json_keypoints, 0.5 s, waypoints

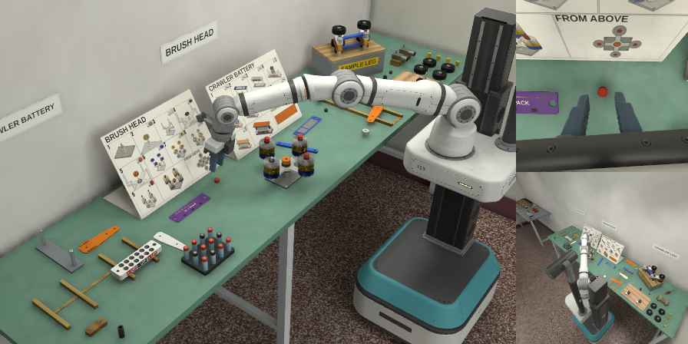R 637 -545 69, 2 -20 -98, -99 -13 0, 32. Base. Camera 1864 625 1239, -63 -51 -58, -63 78 0
{"arm": {"points": [634.1, -521.2, 187.0, 662.5, -541.5, 69.2, 610.8, -548.1, 69.5]}, "base": [0.0, 0.0, 0.000]}

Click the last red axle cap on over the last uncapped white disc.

{"arm": {"points": [633.0, -521.2, 134.0, 661.7, -541.7, 16.3, 610.0, -548.4, 16.4]}, "base": [0.1, 0.0, 0.000]}
